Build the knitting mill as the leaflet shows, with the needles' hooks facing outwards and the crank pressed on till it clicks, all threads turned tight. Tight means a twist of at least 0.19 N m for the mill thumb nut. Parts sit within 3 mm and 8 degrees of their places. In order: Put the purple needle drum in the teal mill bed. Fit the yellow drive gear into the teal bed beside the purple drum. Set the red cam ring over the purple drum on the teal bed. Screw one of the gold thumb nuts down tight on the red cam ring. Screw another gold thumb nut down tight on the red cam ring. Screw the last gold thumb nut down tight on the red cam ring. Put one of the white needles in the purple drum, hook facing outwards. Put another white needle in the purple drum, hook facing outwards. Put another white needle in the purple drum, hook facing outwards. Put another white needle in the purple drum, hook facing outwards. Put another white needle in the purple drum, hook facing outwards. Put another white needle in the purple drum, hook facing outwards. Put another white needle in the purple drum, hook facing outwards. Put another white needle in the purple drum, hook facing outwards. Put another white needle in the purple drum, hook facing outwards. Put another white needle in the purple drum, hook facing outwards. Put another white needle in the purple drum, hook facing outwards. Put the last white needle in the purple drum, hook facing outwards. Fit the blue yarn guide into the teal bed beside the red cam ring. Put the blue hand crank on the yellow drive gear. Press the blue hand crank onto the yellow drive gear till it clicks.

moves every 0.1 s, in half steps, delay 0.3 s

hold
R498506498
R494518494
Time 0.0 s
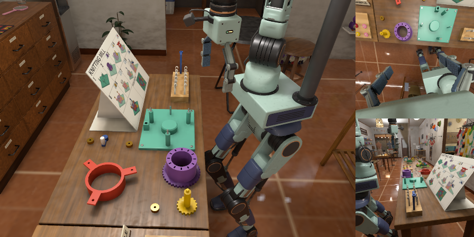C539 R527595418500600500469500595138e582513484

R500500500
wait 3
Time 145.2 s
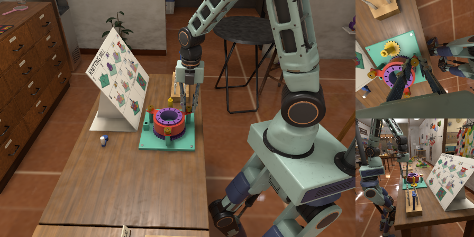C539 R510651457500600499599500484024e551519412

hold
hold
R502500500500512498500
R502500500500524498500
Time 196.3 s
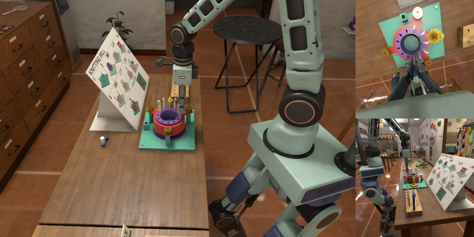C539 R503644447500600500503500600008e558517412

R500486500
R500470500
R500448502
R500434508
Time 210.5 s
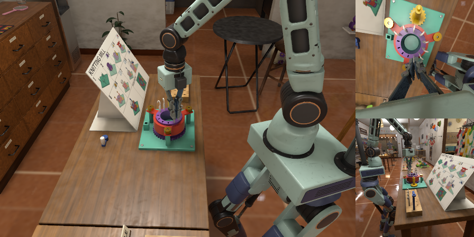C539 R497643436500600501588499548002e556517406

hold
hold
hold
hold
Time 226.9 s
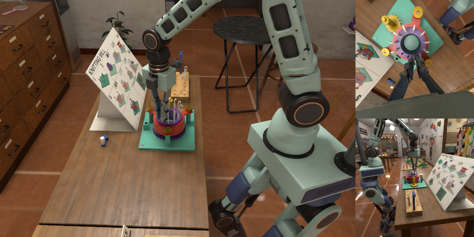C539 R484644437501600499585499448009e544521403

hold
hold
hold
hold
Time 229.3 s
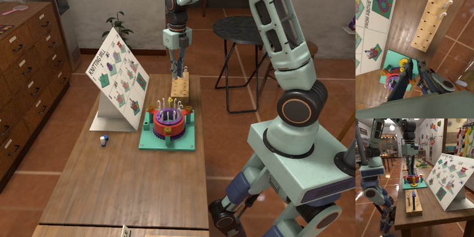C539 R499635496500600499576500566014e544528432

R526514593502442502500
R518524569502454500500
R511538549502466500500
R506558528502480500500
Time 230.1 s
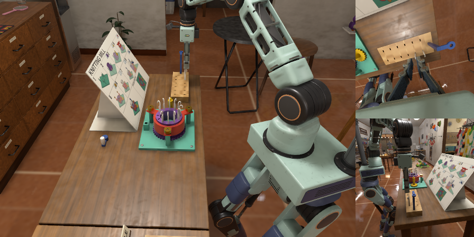C539 R509646533501600499503501600014e546549460

R500504500
hold
hold
hold
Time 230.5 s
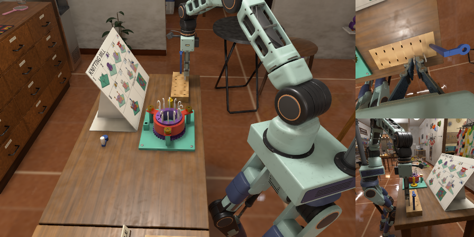C539 R509655534500600499503501600003e545551462

hold
hold
R500486500
R500470500
R500446498
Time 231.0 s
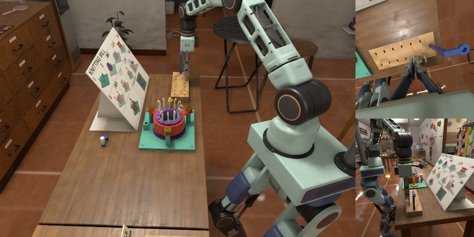C539 R509655534500600500503500600002e545551462

R498432494500504500500
R493436478500518500500
R488452461500532498500
R480464439498548498500
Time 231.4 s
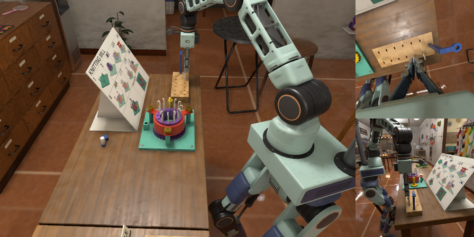C539 R509649534500600500503500600002e546549461

R473474421498564500500
R468474404500580500500
R463470386500592498500
R461468376500602498500
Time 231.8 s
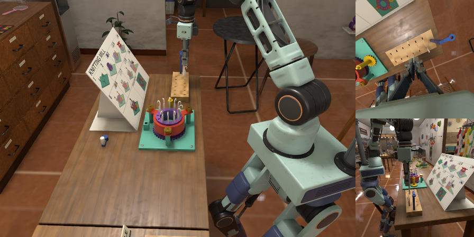C539 R506637525500600500526500597002e546541452

R459468376498604500500
R458468374498604500500
R460468374498604500500
R461470378498600500500
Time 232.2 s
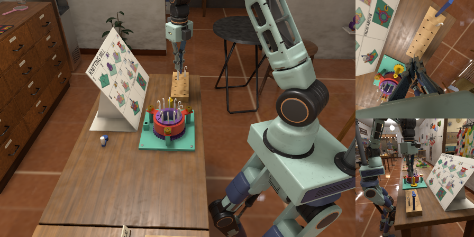C539 R499631502500600501580499560002e543529433

R463472388498594498500
R468476404498580498500
R473482421500566500500
R478490431500560500500
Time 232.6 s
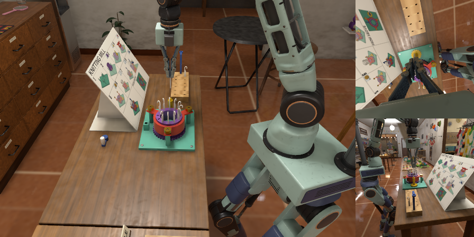C539 R490624475500600501599500489002e546522415

R478500433498558500500
R480512435498552500500
R483526447500544500500
R485544455500538500500
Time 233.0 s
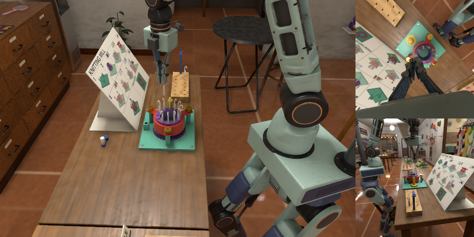C539 R485620457501600501580500440002e548519406

R488558463500532500500
R493552476500520500500e482508499
R498538492
R502526500
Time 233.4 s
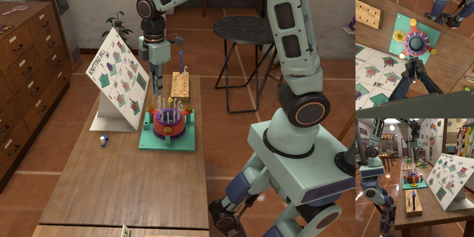C539 R481626444501600500555500416002e547520402

R500518500
R500508500500500502500
hold
hold
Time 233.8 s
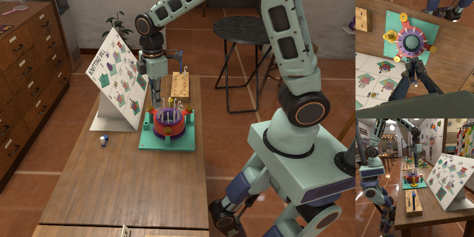C539 R480635441501600500547499412002e543521402

hold
hold
R500506500
R500514500
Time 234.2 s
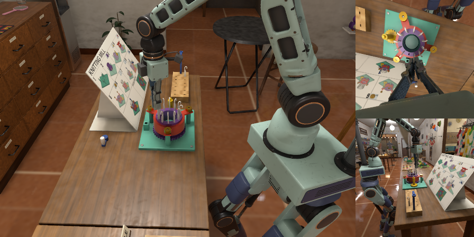C539 R480636441500600500547500412002e543522402

R500526500
R500534500
R500530502
R500520502
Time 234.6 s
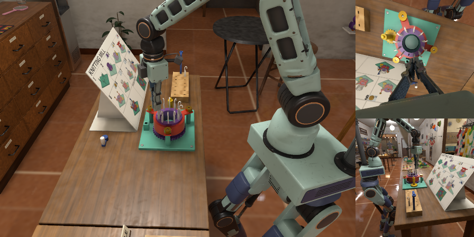C539 R480638441501600500547500412002e542522402

hold
R500502498500500500510
R500500500500500500503
R500500500
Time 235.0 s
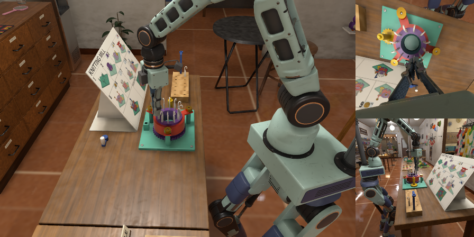C539 R480644442501600500547500412002e539524402

hold
hold
hold
hold
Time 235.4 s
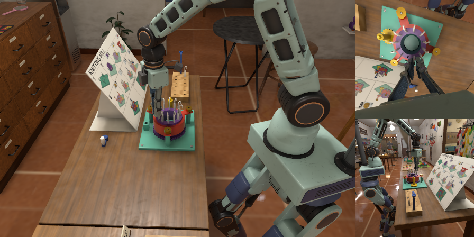C539 R480644442500600500547500412008e539524402

hold
hold
hold
hold
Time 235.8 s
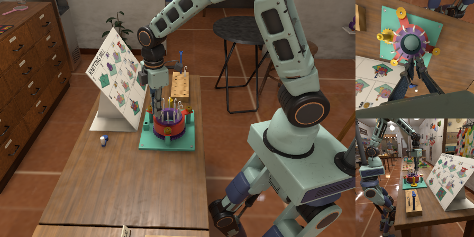C539 R480644441500600500547500412008e539524402

hold
R500486500
R500470500
R500448502500498500500
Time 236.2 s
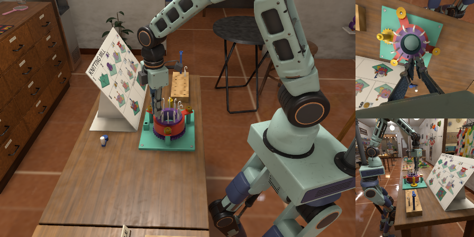C539 R480644441500600500547500412008e539524402

R502432508500494500500
R507438524500482500500
R512458541500468498506
R518484563500454498500
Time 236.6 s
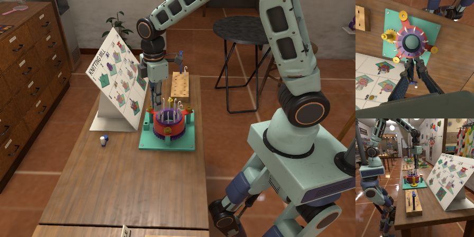C539 R480636442500600500548500412008e542522402

R523504579500442500500
R530514600500426500500
R533514616500412500500
R538516628500404500500
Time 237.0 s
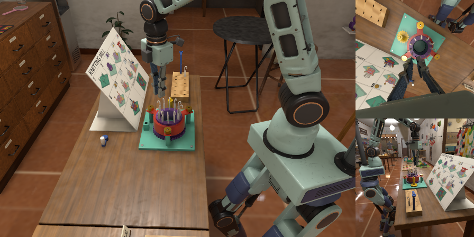C539 R483628452501600500570500429014e546520405

R540516630500402500500
R540516630500402500500
R538516630500400500500
R538518630500400500500
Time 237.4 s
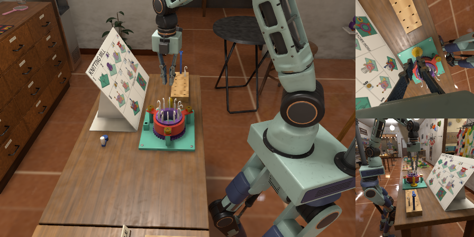C539 R490631478500600500599500487014e543524417

R540518630502400502500
R540516628502402502500
R538516626502402502500
R530516608502414500500
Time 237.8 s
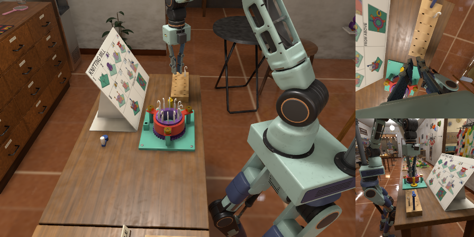C539 R498635506501600499583500556014e542532436

R525514591502428500500
R520522571502444502500
R517536553500460502500
R510556531502476500500
